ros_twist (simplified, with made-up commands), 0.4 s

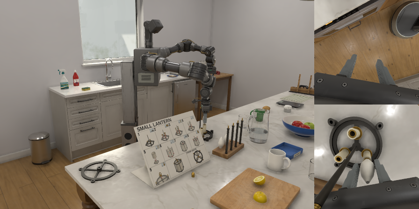R 473 -268 107, 1 0 -100, 7 100 0, 39. L 589 402 271, 0 0 -100, -99 -13 0, 50. Base. Camera 239 -1911 683, -6 96 -27, 100 6 0

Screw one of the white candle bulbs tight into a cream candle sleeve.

right_twist: {linear: {x: 0.002, y: -0.001, z: 0.081}, angular: {x: 0.00, y: 0.00, z: 0.21}}
right_gripper: {position: 0.036}
left_twist: {linear: {x: 0.000, y: 0.000, z: 0.000}, angular: {x: 0.00, y: 0.00, z: 0.00}}
left_gripper: {position: 0.050}
cmd_vel: {linear: {x: 0.000, y: 0.000}, angular: {z: 0.000}}
